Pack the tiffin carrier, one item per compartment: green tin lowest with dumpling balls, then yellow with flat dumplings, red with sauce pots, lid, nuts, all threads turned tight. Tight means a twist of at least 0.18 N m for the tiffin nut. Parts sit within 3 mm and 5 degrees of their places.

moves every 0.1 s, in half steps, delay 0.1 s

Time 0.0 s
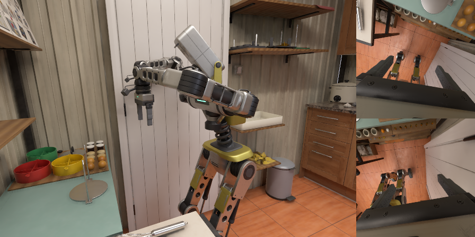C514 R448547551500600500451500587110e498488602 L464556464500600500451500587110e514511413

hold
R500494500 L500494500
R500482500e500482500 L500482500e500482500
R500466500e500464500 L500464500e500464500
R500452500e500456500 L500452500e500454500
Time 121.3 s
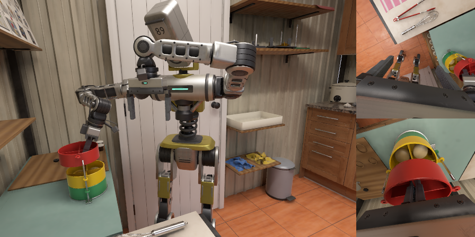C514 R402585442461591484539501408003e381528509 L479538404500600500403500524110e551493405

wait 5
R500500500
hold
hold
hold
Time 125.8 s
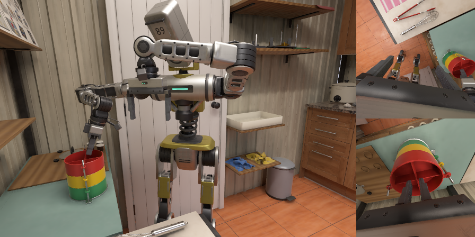C514 R405580446472595489537500407020e381523512 L479538403500600500403500524110e551493405

R479458565509512469500
R465476583502518483500
R457494595499520493500
R456506597500518496500
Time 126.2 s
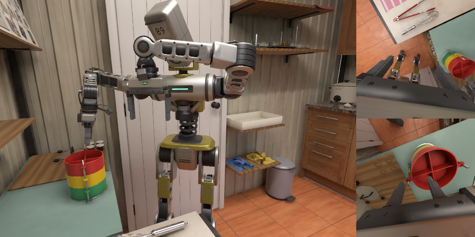C514 R399574460486599494528499404058e387505527 L479538404500600500403500524110e551493405

R456518594502520496500
R456526594502522496500e563460558
R456532592500520496500
R457538590500520496500
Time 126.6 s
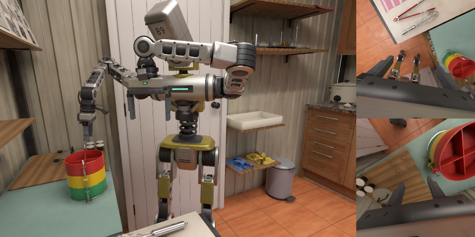C514 R389579483489599496512498401058e405488546 L479538404500600500403500524110e551493405

R458542589502520496500
R459544587502520496500
R461544588500520496500
R461544588500518496500
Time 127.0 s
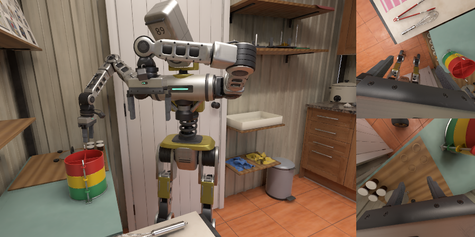C514 R380589502492600498496498400058e410487550 L479538404500600500403500524110e551493405

R459544587502518496500e505518516
R459544587502520496500
R460544585500520496500
R460544585500518496500
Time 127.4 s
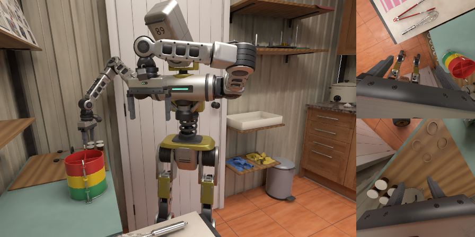C514 R370599521495600499482498402058e411492554 L479538404500600500403500524110e551493405

R459544587502518496500
R460544585502518496500
R462542581500518496500
R465538574499516497500
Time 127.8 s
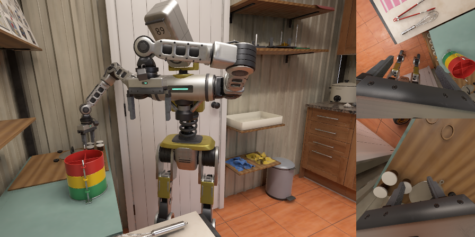C514 R363607537498600500470499405058e409498556 L479538404500600500403500524110e551493405

R474528556501512498500
R484518537503508499500
R491508518
R497502505500502500500
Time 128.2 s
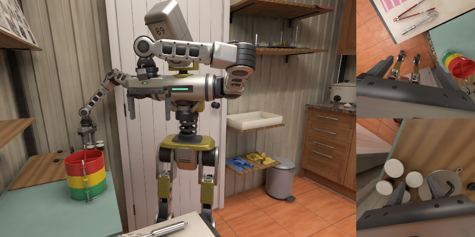C514 R357613548500600500462500407058e408507558 L479538404500600500403500524110e551493405

hold
hold
hold
R502510501
R501522503
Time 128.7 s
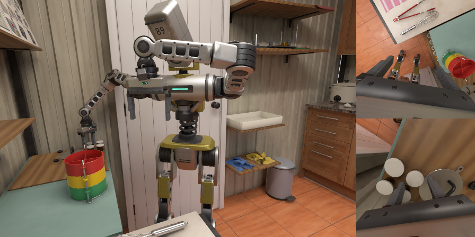C514 R357613548500600500462500408058e408507558 L479538404500600500403500524110e551493405

R502526501
R500522500
R500512500502500501500
hold
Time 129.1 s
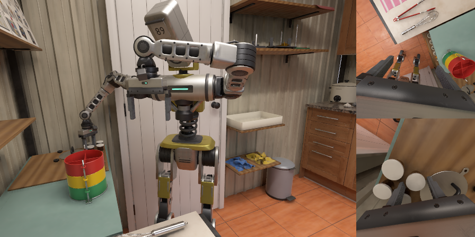C514 R358618548500600500462500408058e407511557 L479538404500600500403500524110e551493405

hold
R500500500500500500486
hold
hold
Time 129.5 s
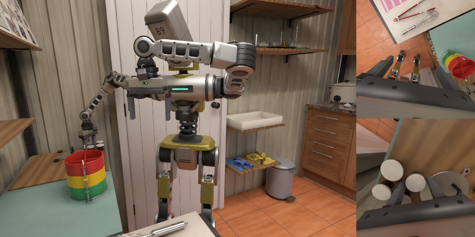C514 R358618548500600500462500407053e406510557 L479538404500600500403500524110e551493405

hold
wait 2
R504480487
R509460469
R518448446
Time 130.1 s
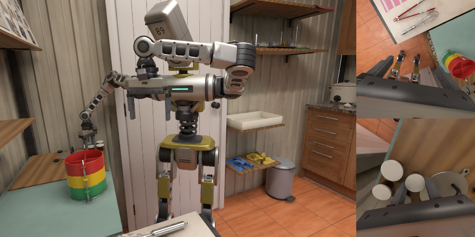C514 R358617547500600500462500407046e407509557 L479538404500600500403500524110e551493405

R525446423
R528446411
R528448407
R528450407
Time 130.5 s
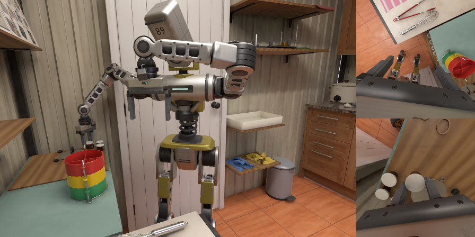C514 R363605532500600501462500407046e408498554 L479538404500600500403500524110e551493405

R528452407
R528452407
R528450407
R528450407
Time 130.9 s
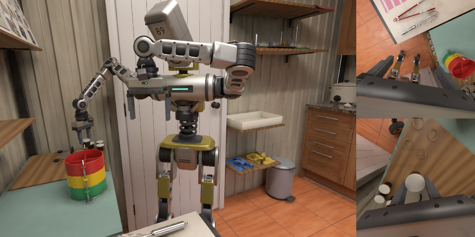C514 R369594512499600501462501407046e407490550 L479538404500600500403500524110e551493405

R528450407
R528452407498500499500
R528452407
R528450407
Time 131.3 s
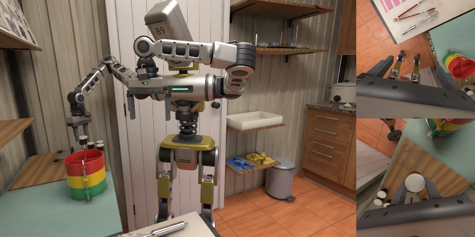C514 R377582489500600500462500408046e402489543 L479538404500600500403500524110e551493405

R529450405
R529452405
R528452407
R529458405
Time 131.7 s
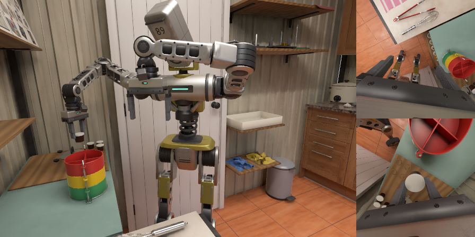C514 R383572471500600500462500408046e396492537 L479538404500600500403500524110e551493405

R529472405
R526512417
R519548436
R510558462
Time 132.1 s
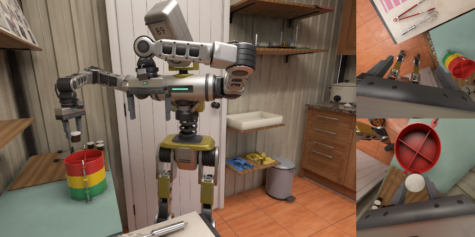C514 R390569450500600500462500408046e383510520 L479538403500600500403500524110e551493405

R505548485
R502528496
hold
hold
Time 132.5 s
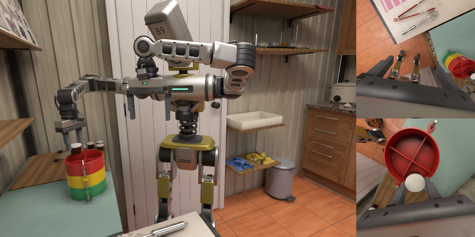C514 R390578447500600500462500408046e382514518 L479538404500600500403500524110e551493405

hold
hold
R500514500
R500530500
R500540500
